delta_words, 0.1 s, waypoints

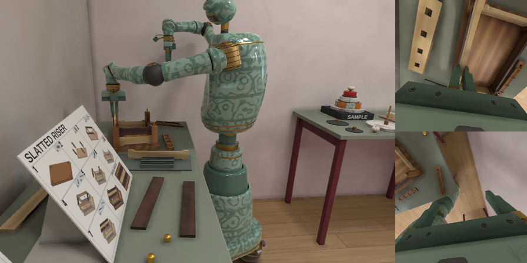R -179 114 1758, 0 100 1, 1 -1 100, 110. L -398 348 1306, 0 100 0, 96 0 29, 7. Base. Camera 485, 1 31 95, 100 -4 0

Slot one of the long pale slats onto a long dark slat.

R up 1 near 1 ccw 1 L down 2 tipaway 0 close 7 B500500500
